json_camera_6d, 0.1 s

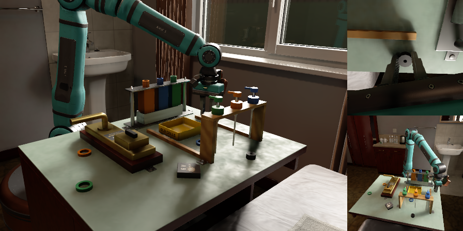R 129 -9 1170, -1 94 33, -83 -19 52, 25. Camera 386, 1 -95 -33
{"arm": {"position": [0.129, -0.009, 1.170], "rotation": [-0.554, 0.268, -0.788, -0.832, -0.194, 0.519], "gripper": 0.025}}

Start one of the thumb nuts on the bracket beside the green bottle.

{"arm": {"position": [0.129, -0.012, 1.169], "rotation": [-0.554, 0.269, -0.788, -0.833, -0.194, 0.519], "gripper": 0.000}}
